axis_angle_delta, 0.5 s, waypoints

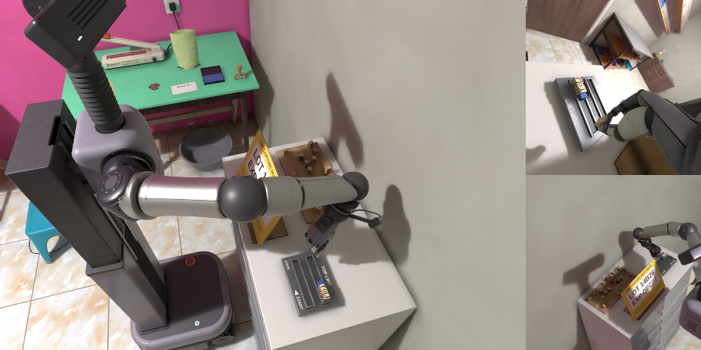R 488 -289 94, 0 0 -100, -91 -41 0, 4, tips 13 28 105, 13 52 106, 5 38 53, -8 36 47. Base. Camera 264 -672 899, 14 63 -76, 97 -23 -2

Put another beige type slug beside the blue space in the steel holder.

position: -1.2 -4.9 -1.2; rotation: 0.00 0.01 -1.00 22.0; gripper: 0.0; thumb: 0.1 1.1 -0.3; index: 0.1 -1.0 -0.4; middle: 0.0 0.0 0.0; ring: 0.0 0.0 0.0
base: 0.0 0.0 0.0
